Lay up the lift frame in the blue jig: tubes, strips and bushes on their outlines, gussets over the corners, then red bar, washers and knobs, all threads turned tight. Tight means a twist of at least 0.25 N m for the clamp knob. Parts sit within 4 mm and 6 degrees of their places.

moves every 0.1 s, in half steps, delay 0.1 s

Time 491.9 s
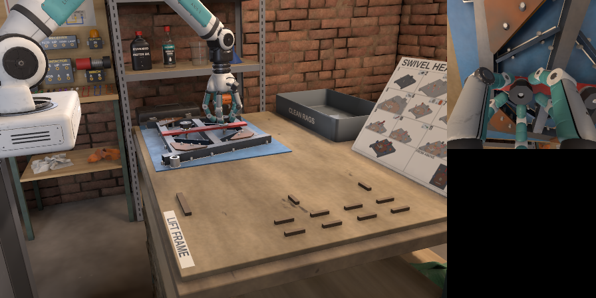C520 R499584555500600499405500531047t500469647i530490646m519526647r481526647l470490646e437463499

R498498498500400500500
R498496498500400500500
R498498498500414500500
R498498498500454500500
hold
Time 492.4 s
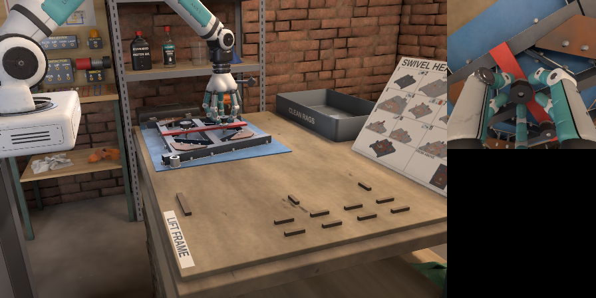C520 R499584555500600499413499451047t500469647i530490646m519526647r481526647l470490646e436463500

hold
hold
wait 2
R501500496
hold
hold
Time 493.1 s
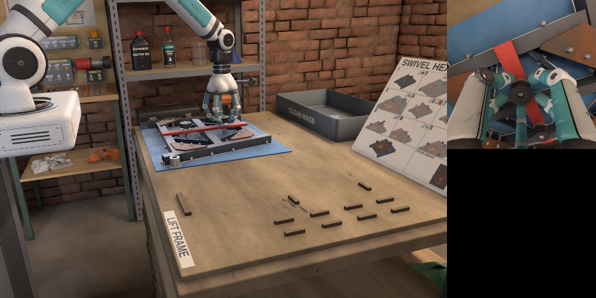C520 R499584555500600499416499446047t500469647i530490646m519526647r481526647l470490646e437463500

hold
R498498498502498500500t500503500i498501500m498497500r502497500l502501500
Rt500506500i494502500m497495500r503496500l505502500
R498498498500500500500t500505500i496502500m497495500r503496500l508503500
R498498500500508500500t500505500i495502500m496495500r503495500l504501500
R496498497500544500500t500499500i495502500m496495500r503495500l499500500
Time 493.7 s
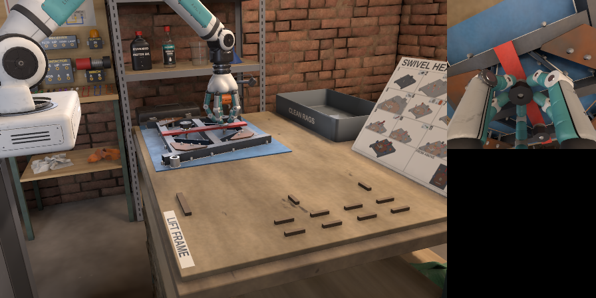C520 R499584555500600500416499446039t500473647i526492647m516522647r484522647l474492647e437463499

R499498496500582500500m499499500r501499500l499499500
R498498498500598500500t500511495i488504494m491489493r508489494l514504494
R498498500500600498500t500523489i474509483m482477482r517477482l530509483
R498498500498600498500t500530481i463512470m476468469r524467469l540513470
R500496498500602500500t500529482i464512471m475469470r523467470
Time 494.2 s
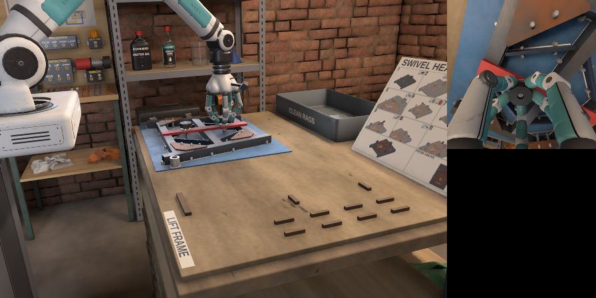C520 R499585555500600500403500523033t500475646i522492646m515518646r486520646l475493646e437463499

R500496498500602500500l539510471
R498494498500602500500i465513472m474471471l539508472
R498494498500600500500
R500496498500600500500
R501496496500602500500
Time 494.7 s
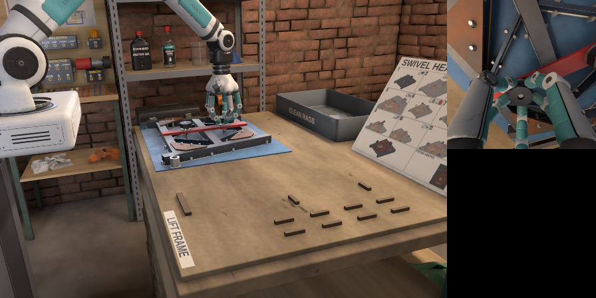C520 R499585555499600500464500593032t500476646i522492646m516517646r487521646l476494646e437463500

R501494496500602500500
R501494496498602500500
R499496496498600500500
R499496496500600498500i465514472m473471471r521467471l539508471
R499494494500602498500
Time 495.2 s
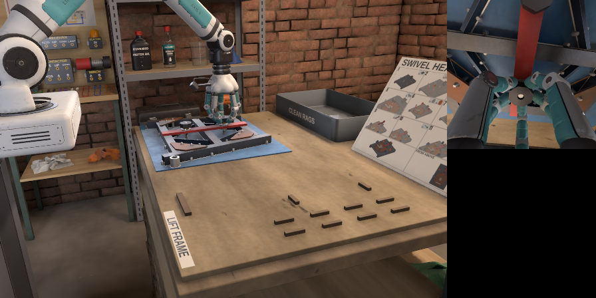C520 R499585555500600499556501583032t500476646i522492646m516517646r487521646l476494646e437463500

R499494494500602500500
R499496494500602500500
R499496494500602500500
R499494494500600500500
R497494493500600500500
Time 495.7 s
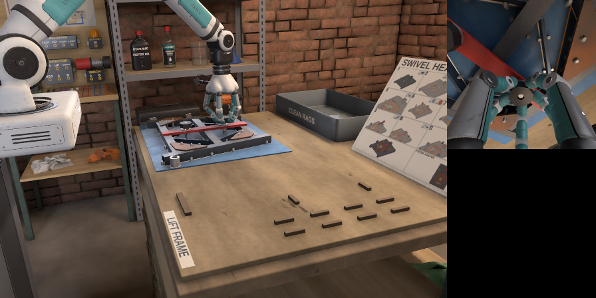C520 R499585555500600500600500500032t500476646i522493646m515518646r486520646l476493646e437463500

R497496493500602500500m473472470l540508471
R497496493500602500500
R497494493498600500500
R497496495498600500500
R495496495500602500500
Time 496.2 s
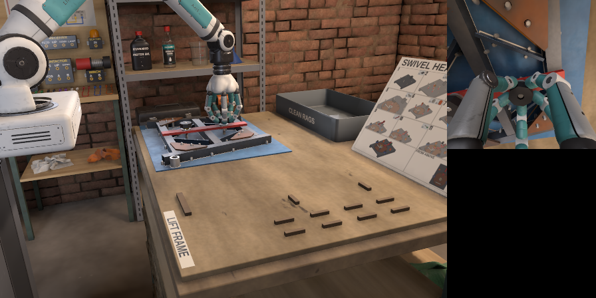C520 R500585555500600499557500418032t500476646i522493646m515518646r486520646l476493646e437463500

R495494495500602500500
R495496495500602500500
R495496495500600500500m473472471r523468472
R496494497500600500500
R496494497498588500500
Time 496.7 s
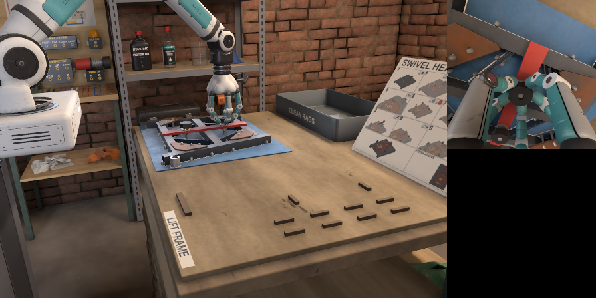C520 R500585555500600500456500410032t500476646i522493646m515518646r486520646l476493646e437463499

R496494497498550500500
R496494497500516500500
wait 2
Rt500519490i476510485m482480484r517477484l528506484
R496494497500498500500t500505498i494503497m495495497r504494497l507502497
Rt500499500i501500500m500501500r499500500l500500501
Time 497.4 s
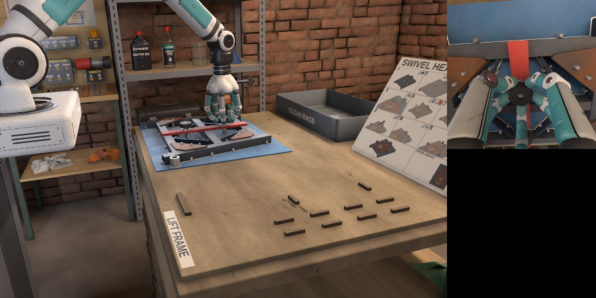C520 R499585555500600500436500423033t500475646i522493646m515518646r485520647l475493646e437463499

Rl500500499
Rt500500499m500500499r500500499l500500499
R496498499500490500500t500500499i500500499m500500499r500500499l500500499
R498498498500454500500t500497499i502499499m501502499r498503499l497499499
R498498498500416500500i503499499m502503500r498504500
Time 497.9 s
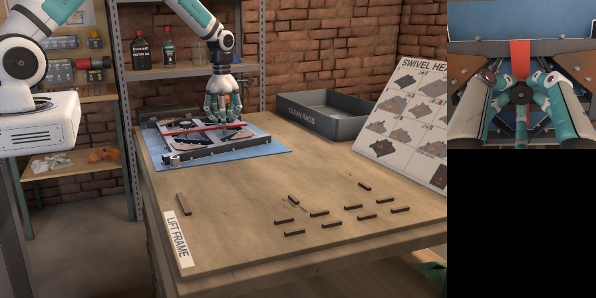C520 R499585555500600500449500414038t500472646i525492646m516520646r484522646l473492646e437463500

R498498498500400500500t500497500r499503500l497499500
R498498498500398502500t500499500m501501500l499500500
R498498498500398502500i502499500m501502500r499501500
R498498498502400500500t500500501i502499501m501502501l500499501
R498498498502400500500t500499501m501503501l499499501
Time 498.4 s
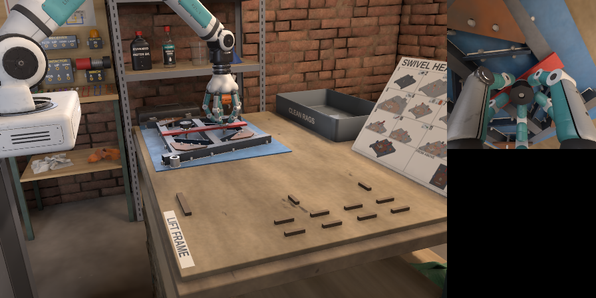C520 R499585555500600500542500409045t500470646i528491646m518523646r482525646l471491646e437463500

R499496496500398500500
R498498498500398500500
R498498498500400500500i501500500m500501500
R500498498500400500500
R500496498500400500500
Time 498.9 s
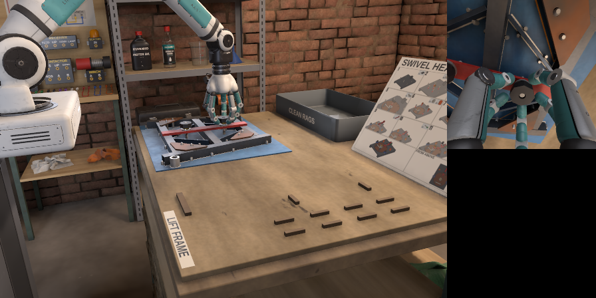C520 R499585555500600499599500483047t500469646i530491646m519525647r482526646l470491647e437463500

R498496498500398502500
R498498498500398502500
R498498498502400500500
R498498498502400500500
R498498498500400500500
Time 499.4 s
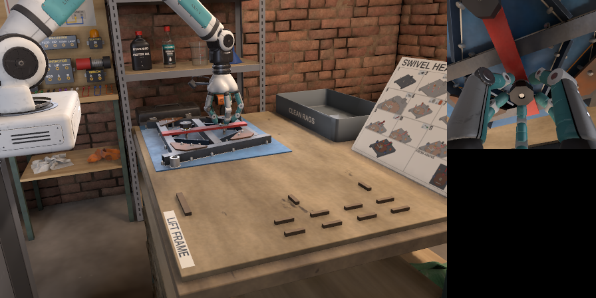C520 R499585555500600500576500565047t500469647i530491646m519526647r482526646l470491647e437463500

R498498498500398500500
R498498498500398500500
R498498498500400500500
R498498498500400500500
R498496498500398500500
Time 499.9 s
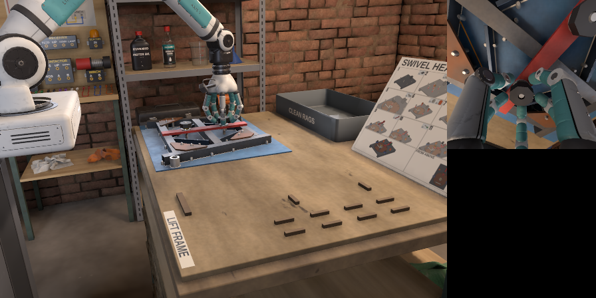C520 R499585555500600499480501598047t500469647i530491646m519526647r482526646l470491647e437463500

R498496498500398500500
R498498498500400500500
R500498498500400500500
R500498498500400502500
R499498496500400502500
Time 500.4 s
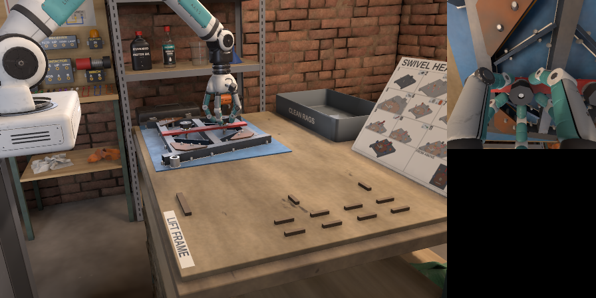C520 R499585555500600499408500539047t500469647i530491646m519526647r482526646l470491647e437464500

R499498496502398500500
R498498498502398500500
R498498498500400500500
R498498498500416500500
R498496498500454500500
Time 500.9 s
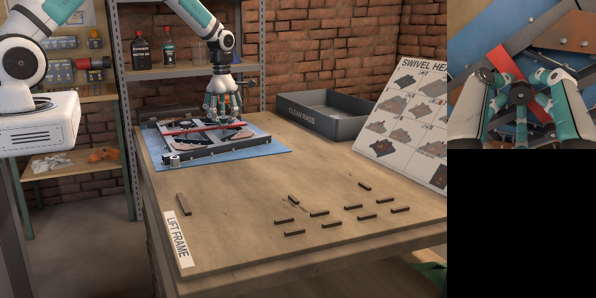C520 R499585555500600499410499456047t500469647i530491646m519526647r482526646l470491647e437464500

hold
R498498498
hold
Rt500503500i498500500m498497500r501498500l503501500
R498498498502500500500t500505500i494501500m497496500r503496500l505501500
Ri491503500m497496500r505493500
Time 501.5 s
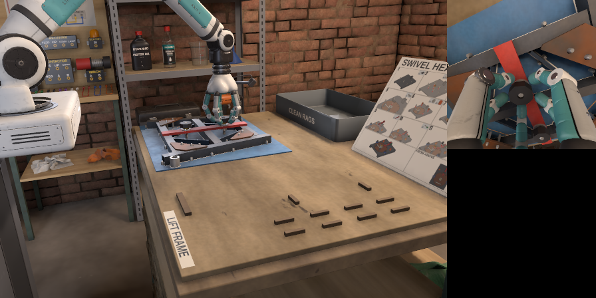C520 R499585555500600499416499446046t500469647i530491646m519525647r482525646l470491647e437463500

Rt500505500i496501500m497496500r502497500l505501500
R498496498500516500500t500499500i495502500m497496500r502496500l505502500
R498498498500556500500t500503498i495502498m497496498r502496498l505502498
R498498498500588500500t500515492i479507488m488484489r512482489l520506489
R498498498500600500500t500526485i466511476m480473477r520472477l533510477
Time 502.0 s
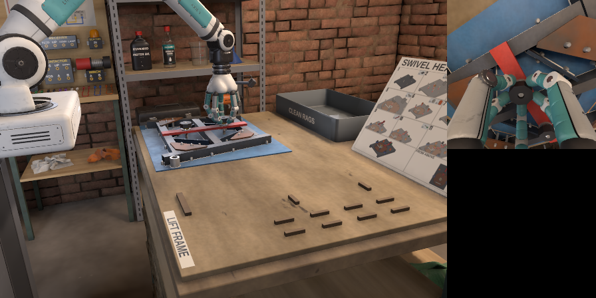C520 R499585555499600500407499463037t500472647i524492647m515520647r485521647l475492647e437463500

R498496498498602500500t500530482i462513470m477469472r523468471l538512471
R498496498498602500500t500528483m478470473r522468472
R499496496500600498500
R499494496500600498500
R499494496500602500500i463511472r521468472
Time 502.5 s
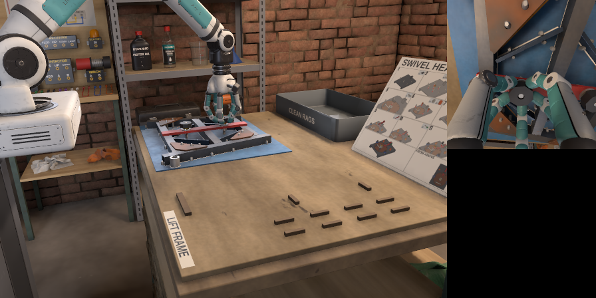C520 R499585555500600500416500555032t500475645i523494646m514519645r487520645l477493646e437463500

R499494496500602500500
R499494496500602500500
R499494496500602500500
R499494496500602500500
R499494496500600500500
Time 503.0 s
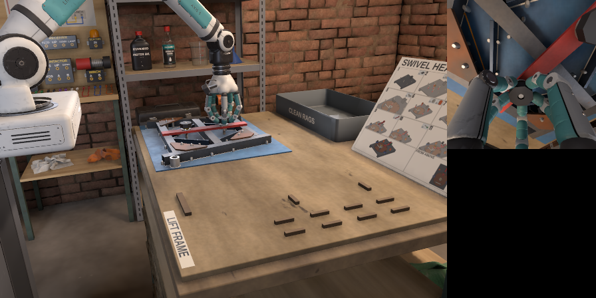C520 R499585555500600500508500600032t500476645i523494646m514519645r487520645l477493646e437463500

R499494496498600500500
R499494496498602500500
R499494496500602500500
R499494496500602500500i462510471r520467472
R499494496500602500500
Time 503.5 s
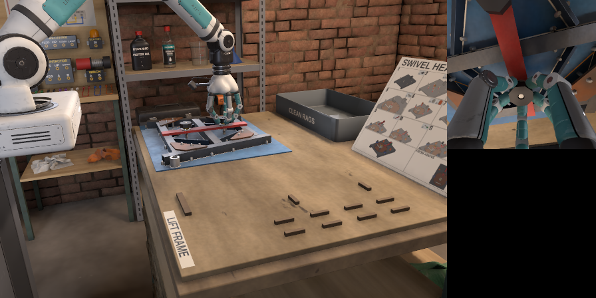C520 R499585555500600500581501558032t500476645i523494646m514519645r487520645l477493646e437464500

R497494495500600500500
R497494495500600500500
R497494495498602500500
R497494495498602500500
R497494495500602500500
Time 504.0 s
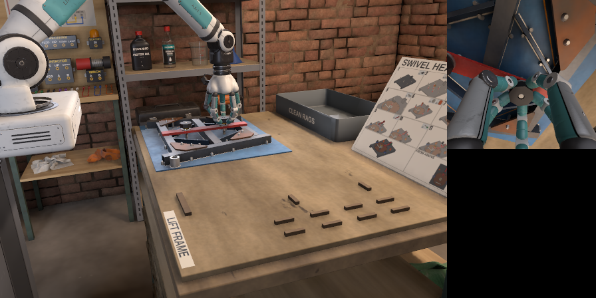C520 R499585555500600499590500457032t500475645i523493646m514519645r487520645l477493646e437464500

R497494495500602500500
R497494495500600500500
R497494495500600500500
R497494495500602500500
R496494497498602500500
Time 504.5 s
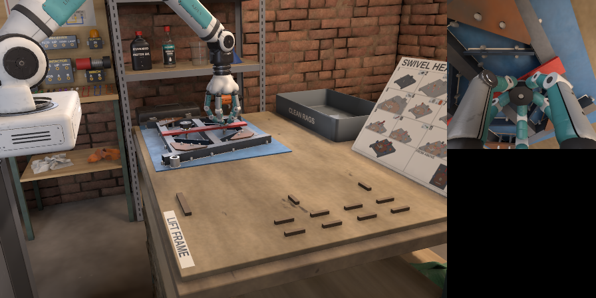C520 R499585555500600500516500401032t500475645i523493646m514519645r487520645l477492646e437463500

R496494497498602500500
R496494497500602500500
R498494498500578500500
R498494498500536500500
hold
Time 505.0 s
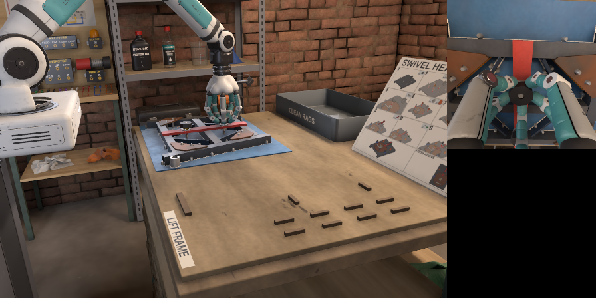C520 R499585555499600500439499420032t500475645i523493646m514519645r487520645l477492646e437464500

Ri462509471m479470474r519467472
R498494498500500500500
hold
Rt500515492i478505488m488483489r511481488l521507488
Rt500501500i499500500m499500500r501500500l501500500
Rt500499500i501500500m500501500r500501500l499500500
R498496498
Rt500500499i500500499m500500499r500500499l500500499
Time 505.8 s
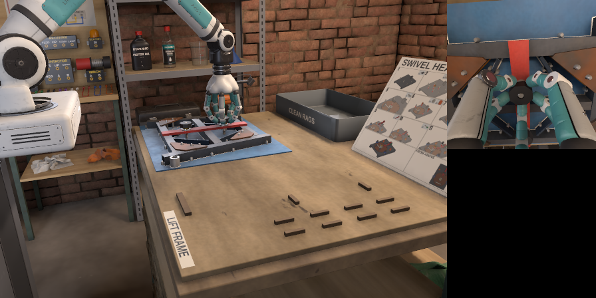C520 R499585555500600500437499423037t500473646i525493646m515521646r485522646l474492647e437464500

Rt500500499i500500499m500500499r500500499l500500499
R498498498500474500500t500497499i502499499m502502499r498502499l498499499
R498496498500432500500l497499500
R498498498500406500500t500498500i502499500
R498498498500400500500i502499500m501502500
R498498498500400500500t500500501i502499501m501502501r499501501
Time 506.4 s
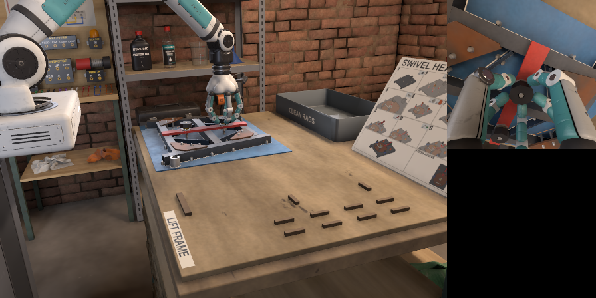C520 R499585555500600499485499401042t500470645i527492646m517523645r484524645l472491646e437464500

R499498496502398500500t500499501i502499501m501502501r498501501l499500500
R499498496502398502500m501502501
R498496498500400502500m501501501r499501501
R498498500500400500500
R498498498500398500500
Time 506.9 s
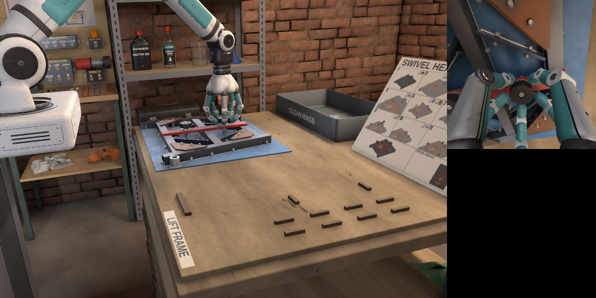C520 R499585555500600499573500431046t500469646i529491647m518525646r482525646l471490646e437464500

R499498496500398500500
R498498498502400500500
R498498498502400500500
R500496498500400500500
R500496498500400500500
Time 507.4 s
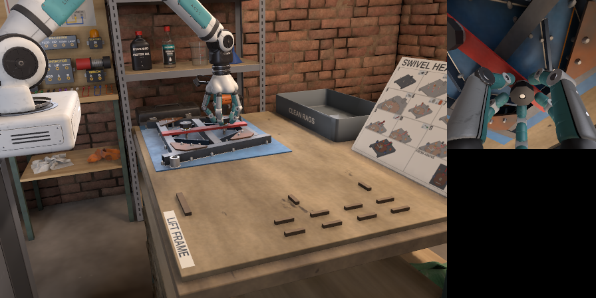C520 R499585555500600500598500521046t500469646i529491647m518525647r482526647l471490646e437463500

R498498498500398500500
R498498498500398500500
R498498498500400500500
R498498498500400502500
R498498498500400502500
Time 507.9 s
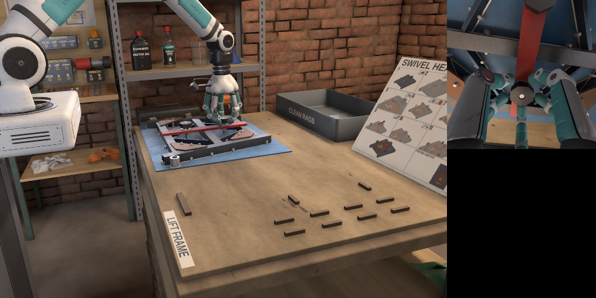C520 R499585555500600499538501592046t500469646i529491647m518525647r482526647l471490646e437463500

R498498498500400500500
R498498498500398500500
R498496498502398500500
R498498498502400500500
R498498498500400500500
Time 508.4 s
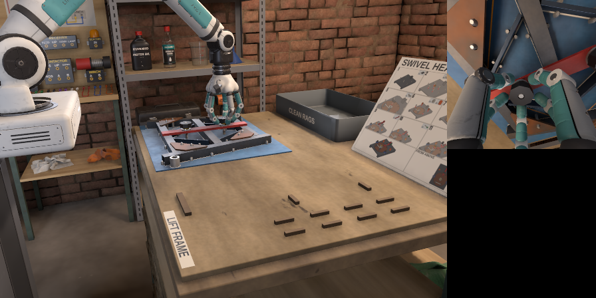C520 R499585555500600500445500584046t500469646i529491647m518525647r482526647l471490646e437464500

R498498498500398500500
R498498498500398500500
R498498498500400500500
R498496498500400500500
R498496498502400500500
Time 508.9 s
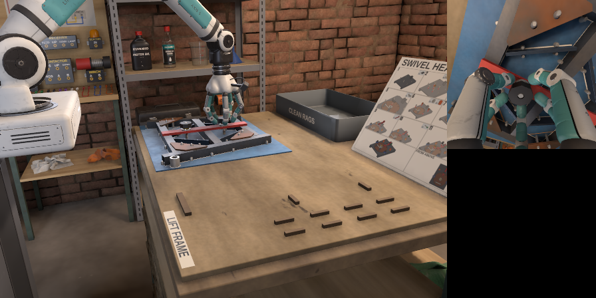C520 R499585555500600499400500493046t500469646i529491647m518525647r482526647l471490646e437464500

R498498498502402500500
R501498496500434500500
R500498498500474500500
hold
hold
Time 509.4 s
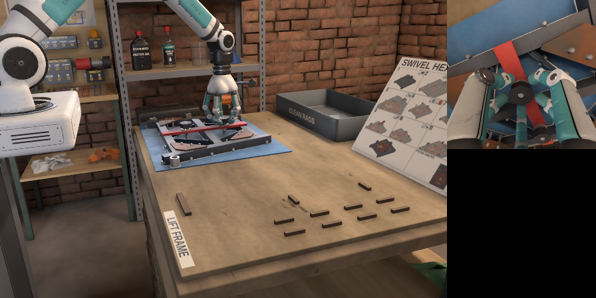C520 R499585555500600499416499446046t500469646i529491647m518525647r482526647l471490646e437464500

R498498498500500500500i499500500m499499500r501499500
Rt500504500i496501500m497496500r503496500l503501500
Rt500507500i495501500l507502500
R499496496500508500500t500504500i495501500m497496500r503496500l509503500
R499496496500544500500t500504500i495501500m497495500r503495500l504501500
R499498496500582500500t500499500i499500500m497496500l499500500
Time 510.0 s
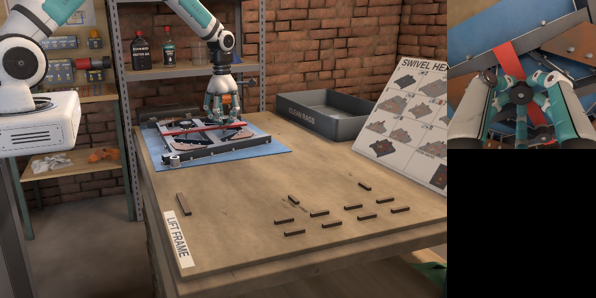C520 R499585555500600499412499452037t500473647i525491647m516522647r485522647l474492647e437464500

R499498496500598500500t500509496i488505494m492490494r507490494l513503494
R498500498500600500500t500520489i473510483m484478483r516478483l529508482
R498500498500602498500t500530482i463514471m477469471r523468471l541512470
R498498498498602498500t500529482i463513471r522468471l540512470
R498496498500602500500i464513472r521468472
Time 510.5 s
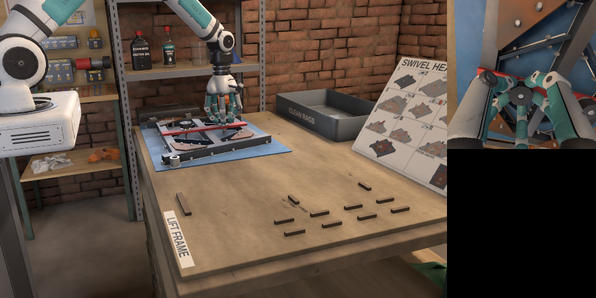C520 R499585555500600499414500551032t500476646i522491646m514519646r487520646l476493646e437464500

R498496498500602500500
R499496496500600500500i465514472
R499496496500600500500
R499496496500602500500
R499496496498602500500
